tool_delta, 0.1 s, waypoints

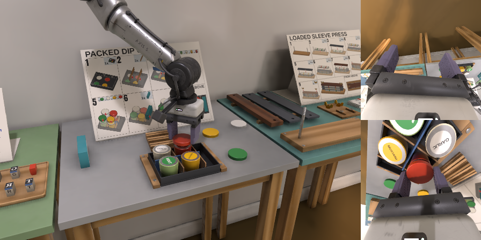R 6 355 660, 0 100 0, -91 0 42, 54. L 437 175 325, 0 100 0, -100 0 -1, 94. Base. Camera 1231, 0 42 91, 100 1 0

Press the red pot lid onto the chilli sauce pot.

R500501503499501500490 L500500500 B500500500
